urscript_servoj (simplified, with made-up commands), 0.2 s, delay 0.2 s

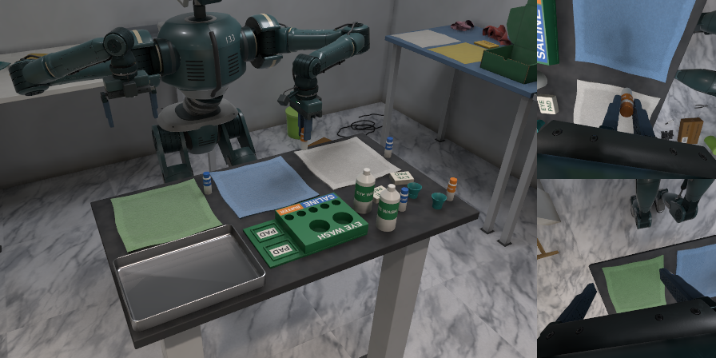R joints 103 79 -73 132 -67 109 -122, 289 -301 1025, 0 1 -100, 0 100 1, 110. L joints 100 43 -96 109 -83 89 -25, 430 163 930, 0 1 -100, -100 1 0, 21. Torso joints 326. Base. Camera 1513 -487 1575, -76 37 -54, 44 90 -1
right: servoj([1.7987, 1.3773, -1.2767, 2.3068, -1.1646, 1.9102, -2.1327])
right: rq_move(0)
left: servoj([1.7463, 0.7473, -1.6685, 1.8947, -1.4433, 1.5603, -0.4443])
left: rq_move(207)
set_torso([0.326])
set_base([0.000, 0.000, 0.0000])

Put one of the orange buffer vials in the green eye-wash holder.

right: servoj([1.7958, 1.3744, -1.2794, 2.3018, -1.1684, 1.9093, -2.1357])
left: servoj([1.7436, 0.7438, -1.6700, 1.8876, -1.4438, 1.5594, -0.4480])
left: rq_move(221)
set_base([0.008, 0.003, -0.0317])
